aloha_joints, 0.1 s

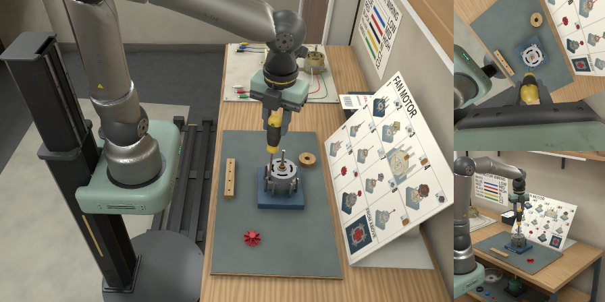R joints -70 -8 -76 113 -7 69 -68, 410 -75 262, 0 1 -100, 90 -44 0, 31. Torso joints 469. Base. Camera 342 -717 802, -5 72 -69, 100 5 -2
[-1.221, -0.132, -1.332, 1.968, -0.130, 1.206, -1.178, 0.28, 0.469, 0.000, 0.000, 0.000]

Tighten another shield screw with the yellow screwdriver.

[-1.343, -0.241, -1.372, 1.970, -0.241, 1.229, -1.529, 0.20, 0.470, 0.000, 0.000, 0.000]
